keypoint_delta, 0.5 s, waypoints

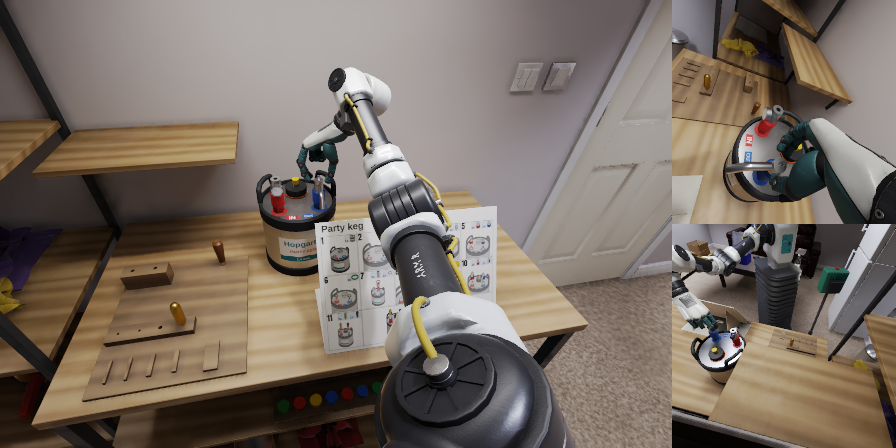R -35 415 694, -2 100 -8, -96 0 28, 33, tips 15 23 125, 24 71 125, 7 71 125, -10 40 66, -22 39 60. Base. Head -56 38. Camera 699, 1 63 78, 100 -2 0

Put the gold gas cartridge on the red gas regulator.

R448483431504501502499501514t500499500i500500500m500500500r500500499l500500499 B500500500
